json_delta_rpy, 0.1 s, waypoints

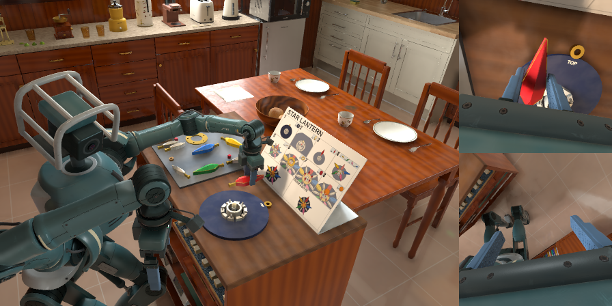R 330 -349 280, 0 0 -100, 0 -100 0, 110. L 552 207 85, 0 1 -100, 41 -91 -1, 37. Base. Camera 470 -877 911, 0 83 -55, 100 1 2

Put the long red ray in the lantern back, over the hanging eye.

{"right": {"rotation": {"roll": 0.1, "pitch": 0.0, "yaw": 0.0}}, "left": {"position": {"x": 42.0, "y": -57.1, "z": -5.7}, "rotation": {"roll": -0.1, "pitch": -0.5, "yaw": -0.9}, "grip": 0.00}, "base": {"forward": -0.8, "left": 0.4, "turn_left": 0.0}}
